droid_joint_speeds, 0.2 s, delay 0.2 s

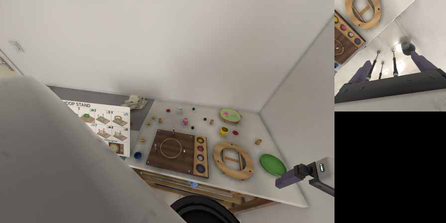R joints 109 107 -59 129 123 -101 29, 482 -188 320, 0 0 -100, 0 -100 0, 110. Torso joints 652. Base. Camera 236 51 650, 58 45 -68, 61 -79 0

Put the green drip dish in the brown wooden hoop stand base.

[-0.24, 0.02, -0.27, -0.13, -0.19, 0.12, 0.10, 0.00, 0.000, 0.002, 0.001, 0.00]
